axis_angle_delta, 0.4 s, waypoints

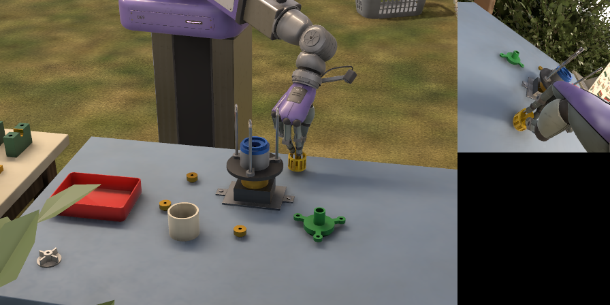R 431 461 859, 0 0 -100, 97 -23 0, 3, tips 14 37 121, 24 56 122, 6 53 122, -8 29 64, -17 31 56. Base. Camera 1735 777 1561, -83 -30 -47, -33 94 -2

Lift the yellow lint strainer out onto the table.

position: 0.0 0.0 -0.1; rotation: 0.79 0.43 -0.43 0.1; gripper: 0.0; thumb: 0.2 0.8 -0.2; index: -0.2 -0.5 -0.1; middle: 0.0 -0.3 -0.1; ring: 0.0 0.1 -0.1; little: 0.1 0.0 0.1
base: 0.0 0.0 0.0
